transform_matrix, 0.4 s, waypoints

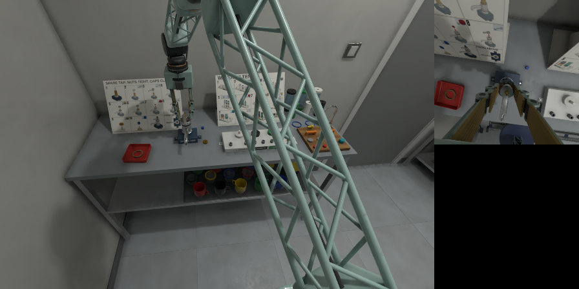R 897 283 168, 0 0 -100, 1 -100 0, 47. Camera 62 201 737, 72 -8 -69, -10 -99 0
matrix: 1.000 0.009 0.000 0.897 0.009 -1.000 -0.004 0.283 0.000 0.004 -1.000 0.168; gripper: 0.047

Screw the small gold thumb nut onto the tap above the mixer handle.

matrix: 0.994 0.105 0.002 0.894 0.105 -0.994 -0.003 0.276 0.002 0.003 -1.000 0.214
